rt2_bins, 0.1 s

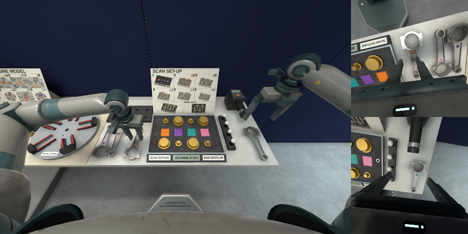R 505 -417 154, 0 0 -100, 0 -100 0, 128. L 447 209 53, 0 0 -100, 8 100 0, 46. Base. Head 0 50. Camera 132 0 602, 64 0 -77, 0 -100 0

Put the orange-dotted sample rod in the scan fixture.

0 128 128 128 128 128 128 0 128 129 127 129 128 129 164 128 128 128 128 128
